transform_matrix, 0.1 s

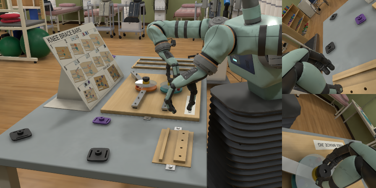R 427 -23 70, 0 0 -100, -24 97 0, 26, tips 13 20 105, 20 58 106, 5 58 105. L 521 361 123, -1 0 -100, -100 0 1, 31, tips 13 -18 104, 20 -61 105, 5 -62 105. Base. Camera 758 996 432, -18 -91 -37, -98 20 -1
right matrix: -0.972 -0.237 0.001 0.427 -0.237 0.972 0.000 -0.023 -0.001 0.000 -1.000 0.070; gripper: 0.026; thumb: 0.013 0.020 0.105; index: 0.020 0.058 0.106; middle: 0.005 0.058 0.105
left matrix: 0.002 -1.000 -0.005 0.521 -1.000 -0.002 0.000 0.361 0.000 0.005 -1.000 0.123; gripper: 0.031; thumb: 0.013 -0.018 0.104; index: 0.020 -0.061 0.105; middle: 0.005 -0.062 0.105
base: 0.000 0.000 0.000

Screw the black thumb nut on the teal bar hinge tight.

right matrix: -1.000 -0.021 0.000 0.426 -0.021 1.000 -0.001 -0.023 0.000 -0.001 -1.000 0.069; gripper: 0.010; thumb: 0.014 0.029 0.103; index: 0.019 0.054 0.105; middle: 0.005 0.056 0.104
left matrix: 0.002 -1.000 -0.005 0.521 -1.000 -0.002 0.001 0.361 -0.001 0.005 -1.000 0.124; index: 0.020 -0.060 0.105; middle: 0.005 -0.061 0.105
